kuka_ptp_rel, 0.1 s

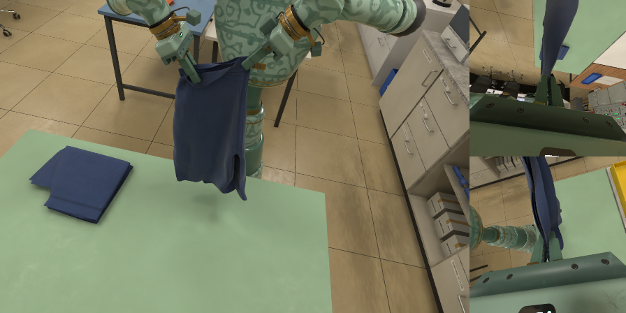R joints 68 41 -51 92 132 -108 -8, 482 -154 1333, 1 56 -83, 100 -1 0, 7. L joints 98 20 -84 79 140 -83 168, 486 -30 1405, -3 -59 -81, 100 -6 0, 4. Torso joints 594. Base. Camera 1115 -17 1756, -68 0 -74, -15 98 14

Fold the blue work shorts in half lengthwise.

R: PTP_REL {A1 1.93, A2 -0.19, A3 -1.39, A4 0.10, A5 0.39, A6 -1.78, A7 1.82}
L: PTP_REL {A1 -0.59, A2 0.70, A3 0.45, A4 0.74, A5 -0.30, A6 0.97, A7 -0.30}
L: GRIP(0.0)
